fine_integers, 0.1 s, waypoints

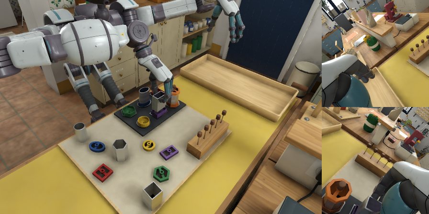R 684 -45 123, 0 -1 -100, 99 11 0, 25, tips 21 34 153, 29 78 155, 6 80 154. L 674 322 295, 0 0 -100, -100 4 0, 119, tips 21 14 152, 30 -130 154, 6 -130 154. Camera 1202 -523 651, -56 52 -64, 66 75 4
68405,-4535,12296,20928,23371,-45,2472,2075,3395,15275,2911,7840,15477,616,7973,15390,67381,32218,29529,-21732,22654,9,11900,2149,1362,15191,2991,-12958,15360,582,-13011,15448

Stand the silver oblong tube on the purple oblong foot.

68486,-4530,11438,21364,23039,119,1081,2500,6936,13997,2891,5349,14555,662,6899,14988,67423,32239,29512,-21848,22548,-53,11900,2149,1362,15191,2991,-12958,15360,582,-13010,15448
